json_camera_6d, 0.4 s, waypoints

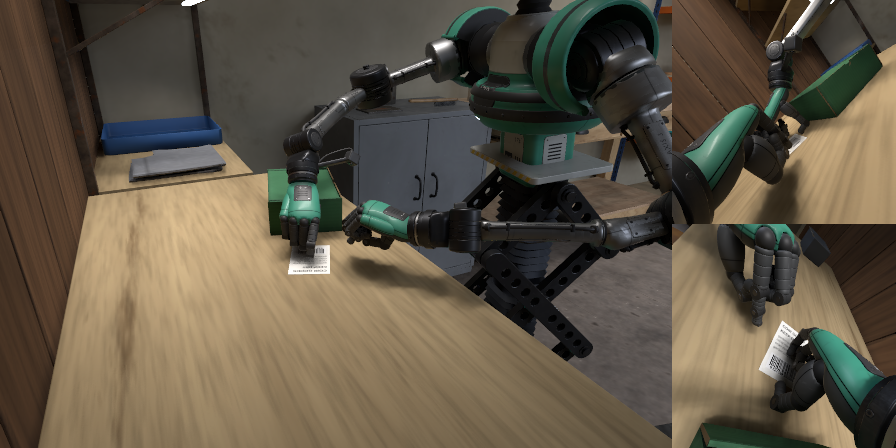R -50 56 879, 1 93 38, 2 38 -93, 27, tips 16 18 106, 17 77 108, 6 43 75, -10 40 66, -21 39 59. L 31 31 840, -59 54 60, 65 76 -5, 0, tips 21 -44 81, 18 -48 125, 6 -44 74, -10 -40 66, -22 -38 60. Base. Camera 1241, -1 -92 -40
{"right": {"position": [-0.050, 0.056, 0.879], "rotation": [1.000, -0.013, 0.016, 0.020, 0.376, -0.926], "gripper": 0.027, "thumb": [0.016, 0.018, 0.106], "index": [0.017, 0.077, 0.108], "middle": [0.006, 0.043, 0.075], "ring": [-0.010, 0.040, 0.066], "little": [-0.021, 0.039, 0.059]}, "left": {"position": [0.031, 0.031, 0.840], "rotation": [0.480, -0.362, 0.799, 0.650, 0.759, -0.047], "gripper": 0.000, "thumb": [0.021, -0.044, 0.081], "index": [0.018, -0.048, 0.125], "middle": [0.006, -0.044, 0.074], "ring": [-0.010, -0.040, 0.066], "little": [-0.022, -0.038, 0.060]}, "base": [0.000, 0.000, 0.000]}

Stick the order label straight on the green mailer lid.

{"right": {"position": [-0.050, 0.059, 0.876], "rotation": [1.000, -0.013, 0.017, 0.021, 0.377, -0.926], "gripper": 0.027, "thumb": [0.016, 0.017, 0.106], "index": [0.017, 0.076, 0.108], "middle": [0.006, 0.044, 0.074], "ring": [-0.010, 0.041, 0.067], "little": [-0.021, 0.039, 0.059]}, "left": {"position": [0.021, 0.031, 0.865], "rotation": [0.493, -0.353, 0.795, 0.639, 0.767, -0.055], "gripper": 0.000, "thumb": [0.021, -0.044, 0.081], "index": [0.018, -0.048, 0.125], "middle": [0.006, -0.044, 0.074], "ring": [-0.010, -0.040, 0.067], "little": [-0.022, -0.038, 0.060]}, "base": [0.000, 0.001, 0.000]}
